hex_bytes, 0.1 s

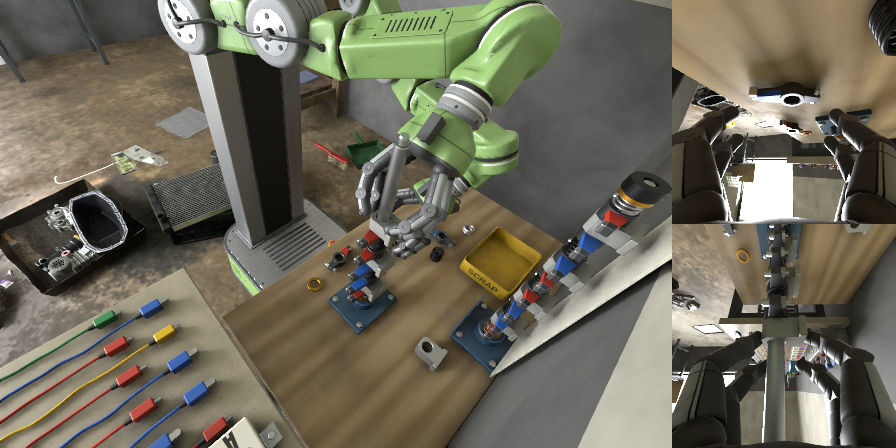R 82 301 279, -50 74 -44, 67 1 -74, 42, tips 19 -29 147, 18 29 147, -18 21 145, -18 -21 145. L 152 514 440, -65 74 -17, 26 0 -97, 101, tips 18 58 147, 18 -59 146, -18 -58 147, -18 58 147. Base. Camera 1285, 4 75 66, 100 -5 0

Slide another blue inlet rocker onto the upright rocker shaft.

800800800800800800CA2800800800800800800800800800800800800800800800800800800324800800800800800800800800800800800800800800800
